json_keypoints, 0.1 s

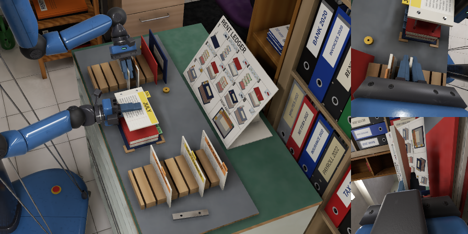R 494 41 111, 98 21 0, 0 0 -100, 9. L 450 228 90, 20 -55 -81, -94 -35 0, 9. Base. Camera 552 -1041 1309, 5 66 -75, 100 -2 5
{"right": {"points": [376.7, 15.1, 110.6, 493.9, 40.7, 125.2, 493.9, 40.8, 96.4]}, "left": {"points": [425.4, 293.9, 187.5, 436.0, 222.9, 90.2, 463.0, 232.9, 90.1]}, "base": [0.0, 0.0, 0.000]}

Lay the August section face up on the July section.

{"right": {"points": [377.0, 15.1, 109.3, 494.2, 40.7, 119.5, 494.2, 40.8, 99.5]}, "left": {"points": [425.5, 293.9, 187.7, 440.2, 224.5, 90.4, 459.0, 231.4, 90.4]}}
